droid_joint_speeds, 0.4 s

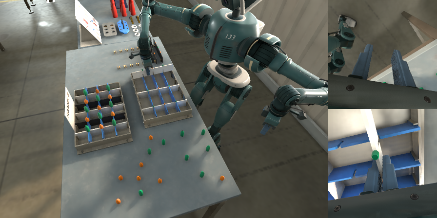R joints 104 62 -116 116 -87 76 73, 394 -277 84, -4 1 -100, -37 -93 0, 4. L joints 129 106 -112 126 -89 108 -53, 275 445 175, 1 0 -100, 96 27 0, 32. Torso joints 411. Base. Camera 931 558 898, -40 -50 -76, -78 62 0

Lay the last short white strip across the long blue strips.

[-0.08, -0.01, -0.02, -0.03, -0.06, -0.07, 0.00, 1.00, 0.00, 0.00, 0.00, 0.00, 0.00, 0.00, 0.00, 0.71, 0.000, 0.000, 0.000, 0.000]
